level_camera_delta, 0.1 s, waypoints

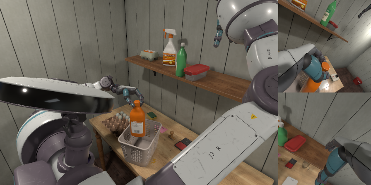R 377 149 783, 0 100 0, 79 0 62, 119, tips 21 -14 152, 30 130 154, 6 130 155. L -29 542 932, 42 45 -79, -88 -1 -47, 31, tips 21 -31 153, 29 -82 154, 6 -83 154. Camera 1781, -1 45 89, 100 3 0

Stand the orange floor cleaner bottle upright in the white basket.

R499499499 L500522501500500500486t505471492i500518495m500511497
